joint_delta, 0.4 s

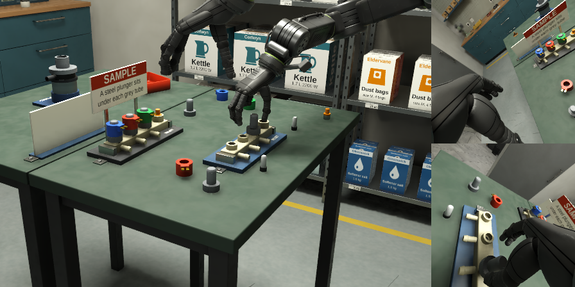R joints 62 31 -82 107 44 -59 36, 490 2 74, 1 0 -100, 73 68 0, 55, tips 14 6 104, 20 74 105, 6 73 105, -8 33 55, -18 33 50. L joints 126 76 -121 117 74 -62 45, 505 333 261, 0 0 -100, -100 0 0, 81, tips 13 10 103, 18 -89 104, 3 -90 105, -11 -90 102, -24 -88 86. Torso joints 790. Base. Camera 261 1067 447, 26 -89 -37, -96 -29 2

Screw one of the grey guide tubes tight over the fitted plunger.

R503521495511518514478501t500499500i500500500m500500500r500500499l500500500 L499500499500499501500500 B500500500
